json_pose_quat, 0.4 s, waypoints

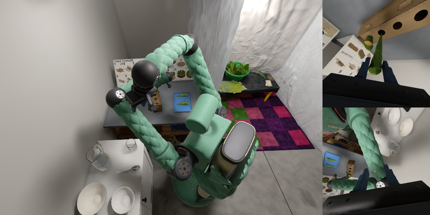R 296 246 1462, 33 8 -94, 14 98 14, 42. L 664 -226 1034, 68 6 -73, -8 100 1, 35. Base. Camera -64 474 1952, 44 -45 -78, -78 -62 -8
{"right": {"position": [0.296, 0.246, 1.462], "rotation": [0.162, 0.081, 0.982, 0.056], "gripper": 0.042}, "left": {"position": [0.664, -0.226, 1.034], "rotation": [0.369, -0.034, 0.929, 0.019], "gripper": 0.035}, "base": [0.000, 0.000, 0.000]}

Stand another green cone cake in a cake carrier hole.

{"right": {"position": [0.294, 0.244, 1.462]}, "left": {"position": [0.675, -0.220, 1.022], "rotation": [0.404, -0.035, 0.914, 0.017], "gripper": 0.033}}
